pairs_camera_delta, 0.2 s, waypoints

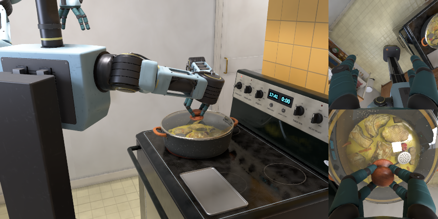R 147 13 1297, 4 93 36, -99 9 -14, 22, tips 20 -20 129, 19 18 130, -19 16 129, -19 -18 130. L -407 -367 1263, 2 94 34, 94 10 -32, 112, tips 19 66 131, 19 -66 131, -19 -66 131, -19 66 131. Base. Camera 1535, -2 -94 -34

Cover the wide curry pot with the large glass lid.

R: position x=+0 y=+3 z=+1 rotation rx=-1.4 ry=-0.2 rz=+0.7 grip=-15 thumb thumb_x=-1 thumb_y=+24 thumb_z=-10 index index_x=+1 index_y=-38 index_z=-24 middle middle_x=+1 middle_y=-33 middle_z=-21 ring ring_x=+1 ring_y=+35 ring_z=-22 | L: position x=-1 y=+0 z=-1 rotation rx=+0.1 ry=+0.0 rz=-0.1 | base forward=+0 left=+0 turn_left=+0.0
